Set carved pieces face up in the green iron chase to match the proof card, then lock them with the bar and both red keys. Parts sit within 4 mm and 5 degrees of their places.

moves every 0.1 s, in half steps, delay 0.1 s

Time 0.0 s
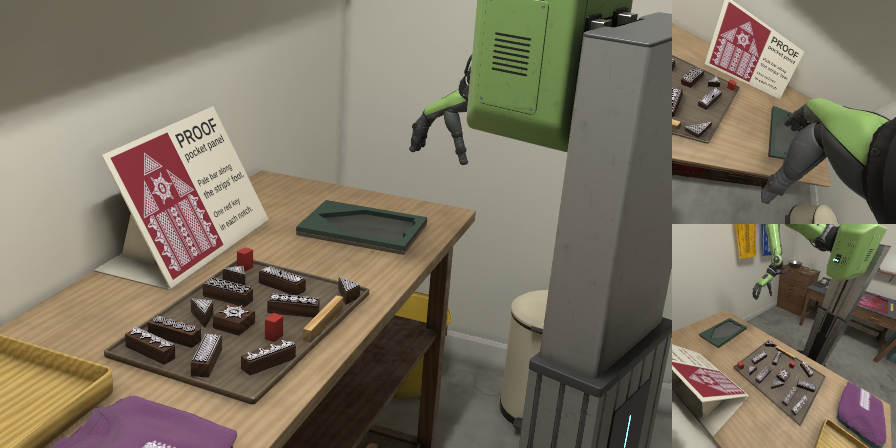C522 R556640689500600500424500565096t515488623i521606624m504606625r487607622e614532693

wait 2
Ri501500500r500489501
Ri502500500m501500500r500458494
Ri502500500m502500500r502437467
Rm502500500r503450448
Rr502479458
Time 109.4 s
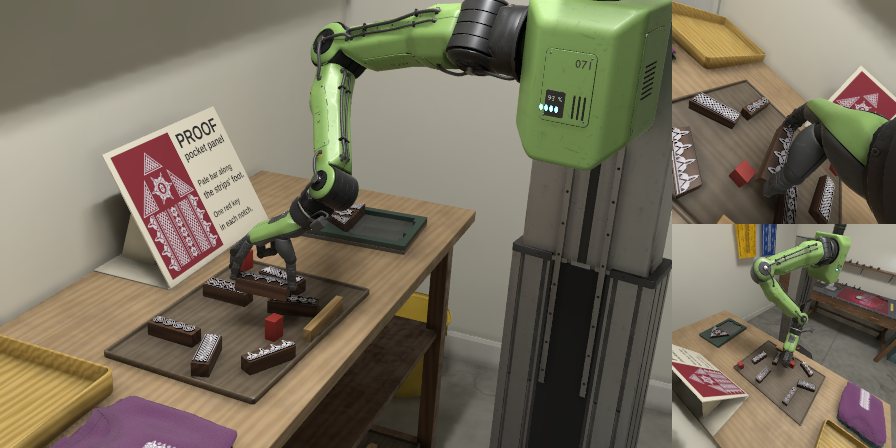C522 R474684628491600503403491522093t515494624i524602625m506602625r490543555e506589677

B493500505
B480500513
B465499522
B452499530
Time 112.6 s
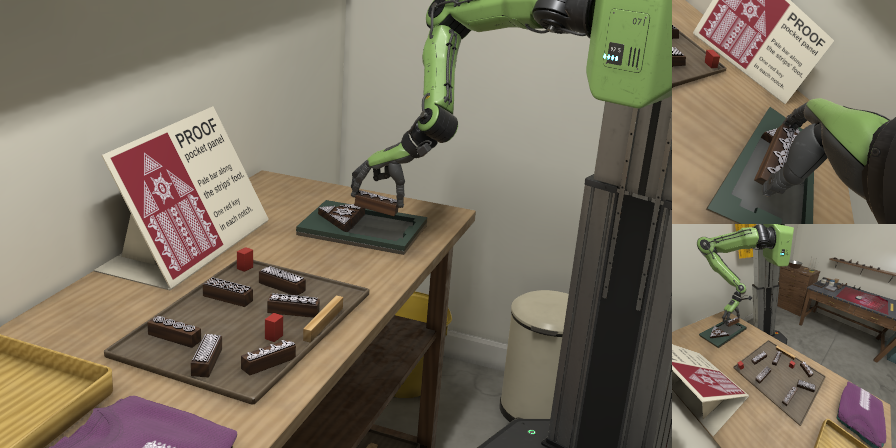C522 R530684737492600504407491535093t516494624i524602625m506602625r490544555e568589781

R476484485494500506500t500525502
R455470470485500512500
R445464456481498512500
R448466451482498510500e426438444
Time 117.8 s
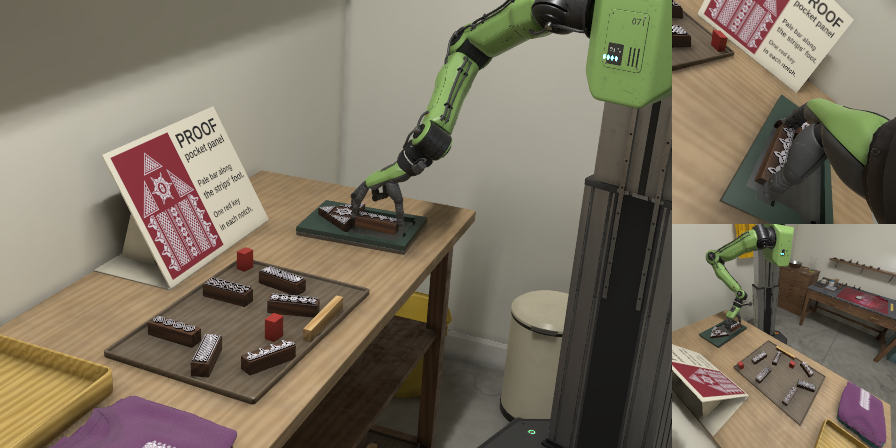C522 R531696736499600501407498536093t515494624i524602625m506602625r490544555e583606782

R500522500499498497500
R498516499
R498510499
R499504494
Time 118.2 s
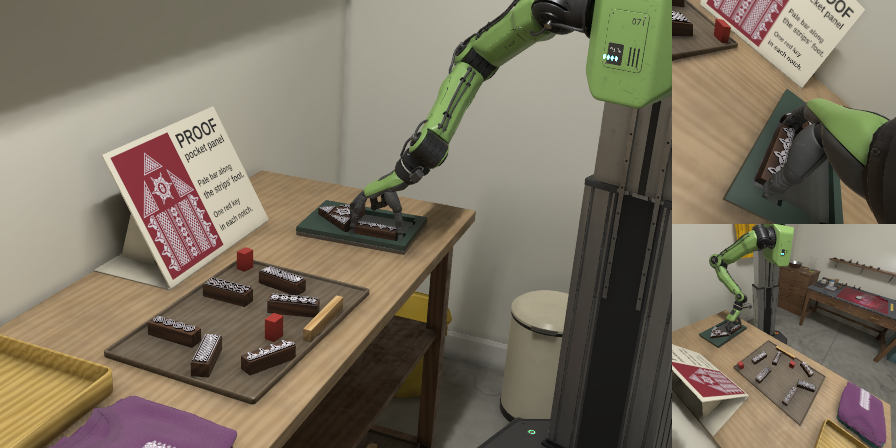C522 R530701736501600501406500535093t515494624i524602625m506602625r490544555e586612780

R497500493
R497500493
R500502496
R499502497500500500500
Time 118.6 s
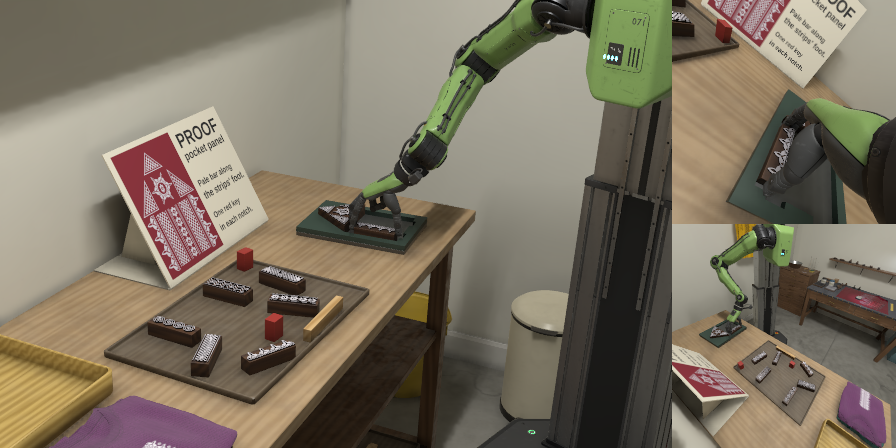C522 R530701735501600501406500535093t515494624i523602625m506602625r490544555e587614779

R499502497i500485503
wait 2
R498502499500500500500t501519502i500488503m500491501
Rt501507501i500495501m500496500
Rt500499500i500501500m500501500
Rt500498500i500502500m500502500
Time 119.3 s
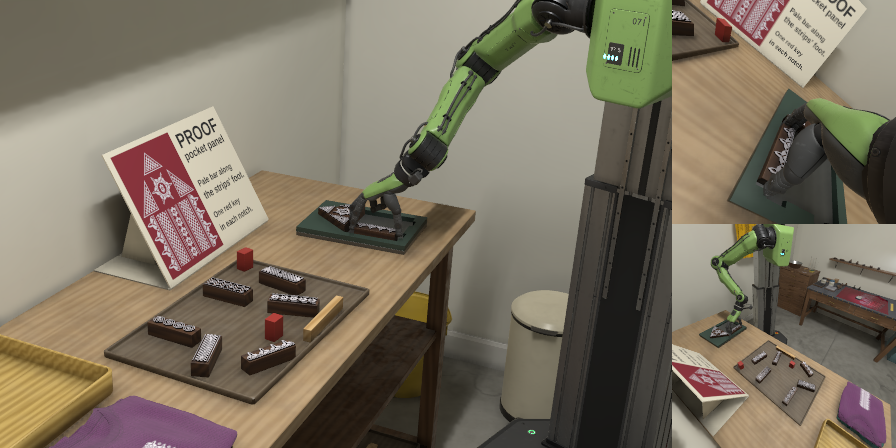C522 R530701734501600501406500535094t514494624i523603625m506603625r490544555e587614779

Rt500497500i500502500m500503500
Rt500497499i500502499
Rt501496499r500498504
Rt501498500i500501500r500499505
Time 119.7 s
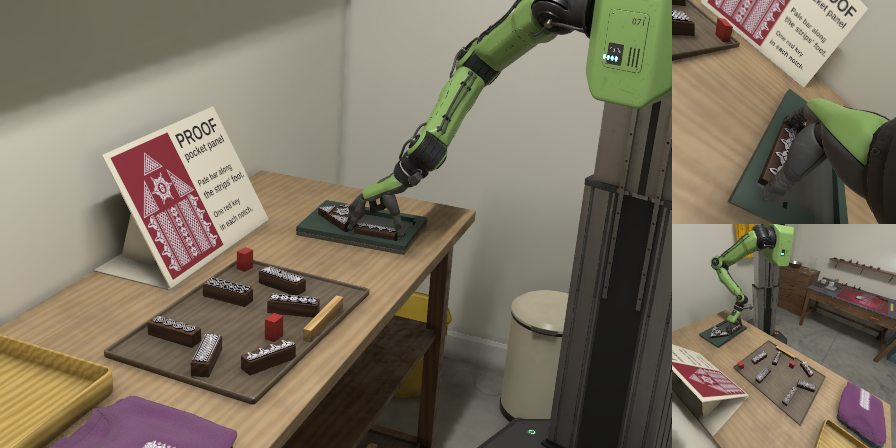C522 R530702734501600501406501535096t514490623i523606624m506606625r490544555e588615779

Rr500499505
Ri501502499r500499505
R500498500r500499505
R500490500r500499504
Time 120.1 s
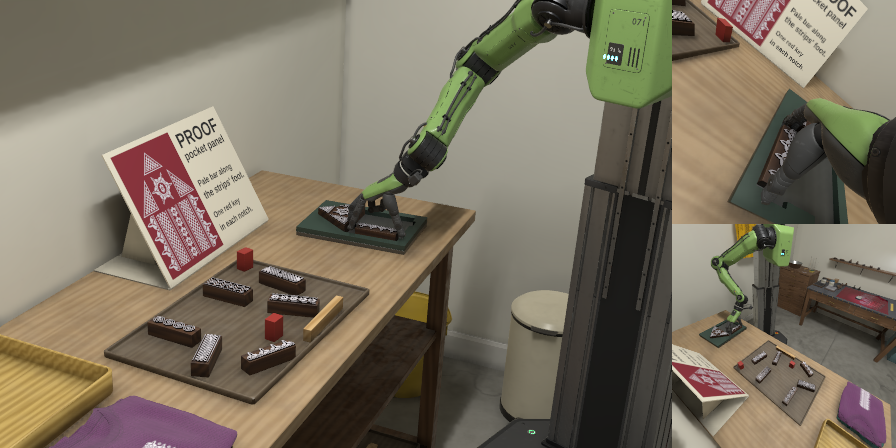C522 R530702734501600501406501535096t515487623i523606624m506606625r490542562e587615779

R500480500501500503500
R502466501500500504500i500499500r500499501
R503454499501500506500
R500434496509498508500
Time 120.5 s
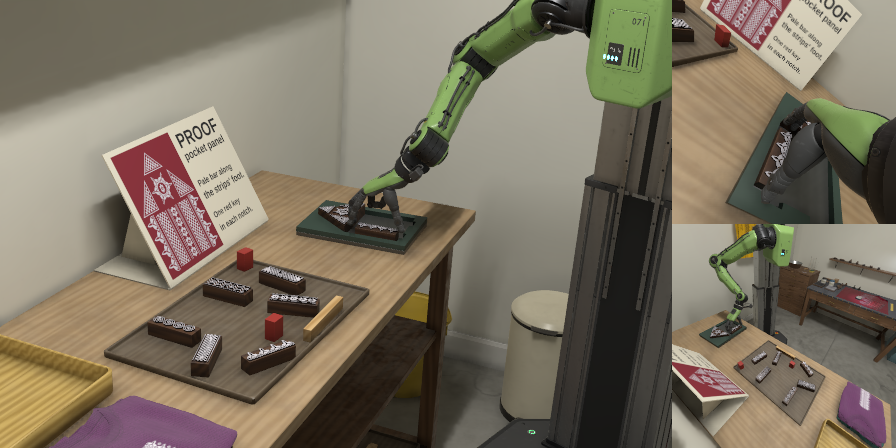C522 R530698734499600501406499535096t515488623i524606624m506606625r490541566e585610781

R495422492514498511500
R480444494508516514500
R462482500494540517500
R450504497483556520500
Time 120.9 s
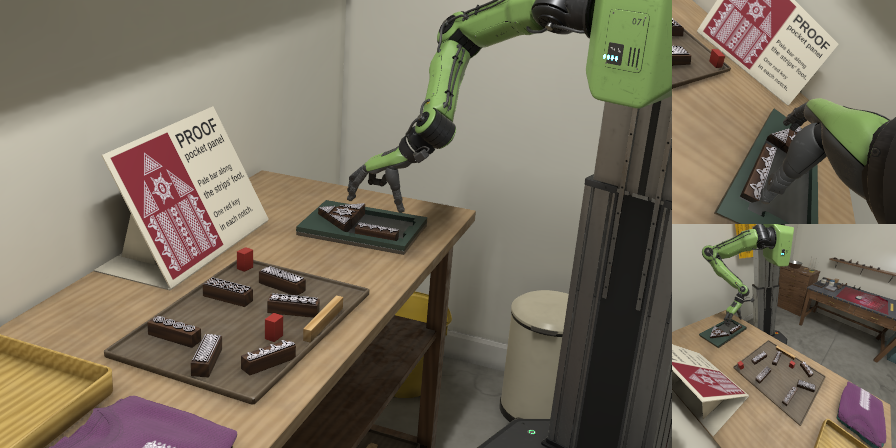C522 R528684734491599507408489537096t515488623i524605624m506606625r490540566e576601781

R445510489478560519500
R446510485479562518500
R449510487483562515500
R452506486484560514500
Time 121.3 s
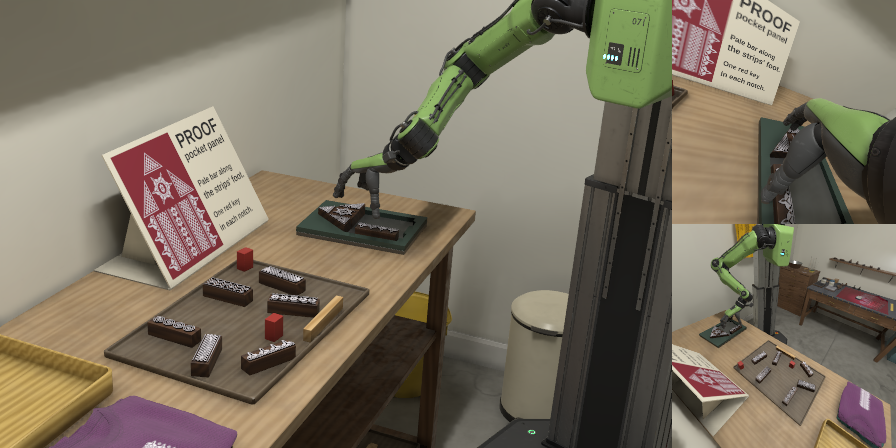C522 R517686732480598499434487574096t515488623i524605624m506606625r490540566e580618773

R455506486485560512500
R456504484487562509500
R458502481489562507500
R461498475491562504500
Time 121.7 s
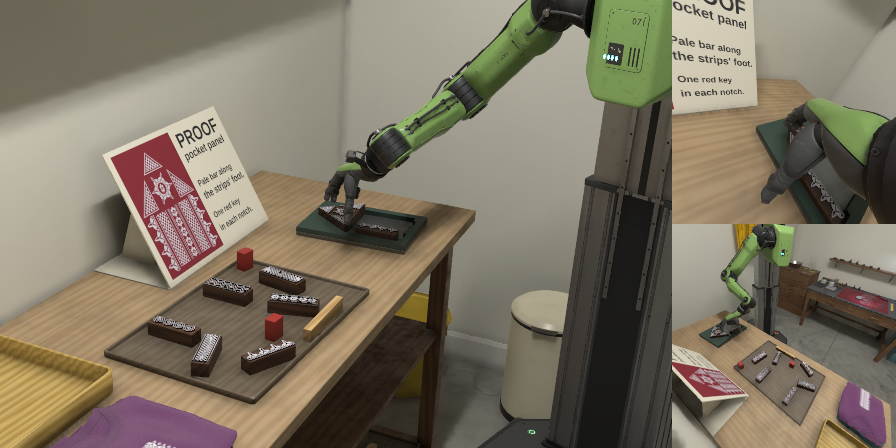C522 R507688728472596500473492596096t515488623i524605624m506606625r490540566e577630757

R467496474492562502500
R471492475494558501500
R477488476497552498500
R485488479498542496500
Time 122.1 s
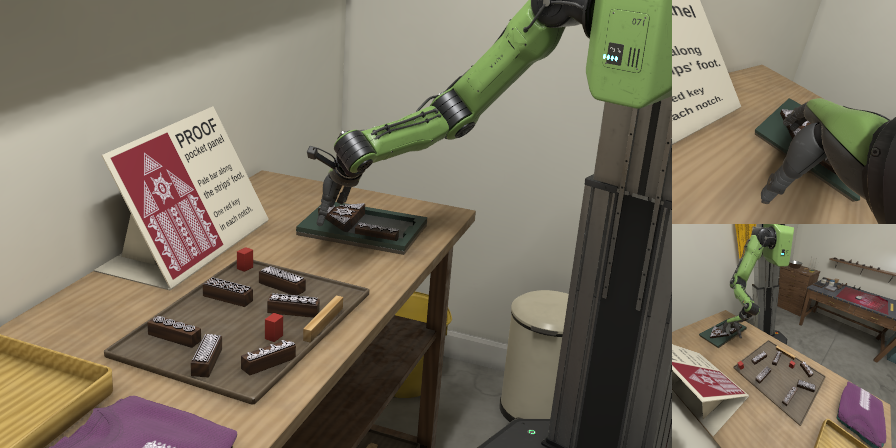C522 R499687723471595507517498598096t515488623i524605624m506606625r490540566e568634737

R490490482499530497500
R497494489498516499500
R499496497500506500500
hold
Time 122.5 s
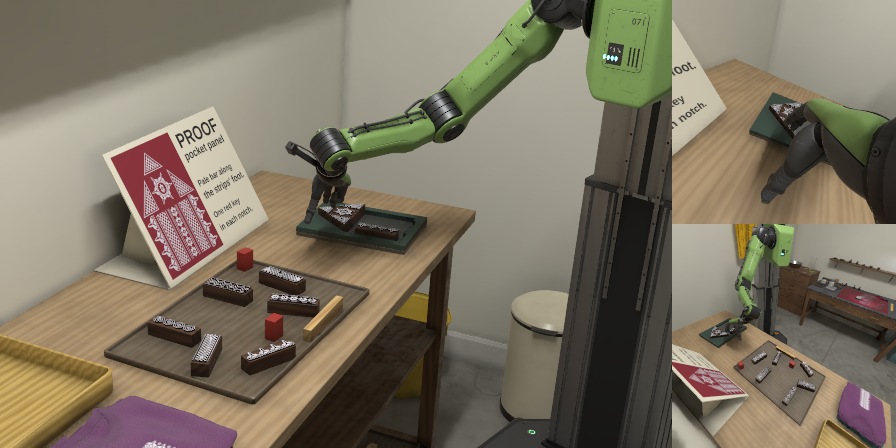C522 R497685720476596513540498592096t515488623i524605624m506606625r490540566e562633727

hold
hold
hold
B502500501
B509500505
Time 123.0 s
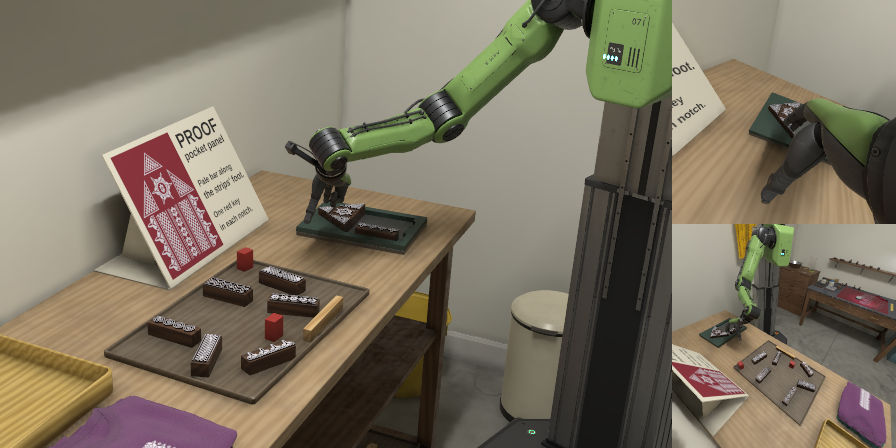C522 R497685720476596513540498592096t515488623i524605624m506606625r490540566e562633726

B519500510
B531500512
B542500513
B550500518
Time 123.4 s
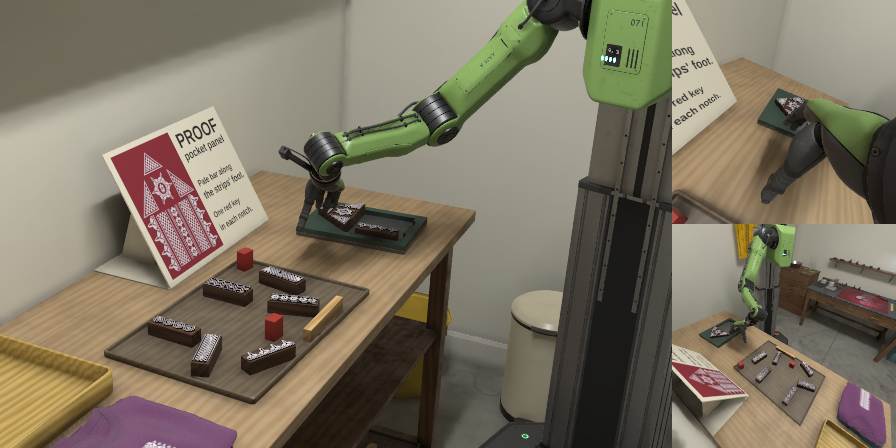C522 R492685708475596511536498593096t515488623i524605624m506606625r490540566e556633717

B557500524
R499500497 B563500528
R500500496 B568501531
B570501535
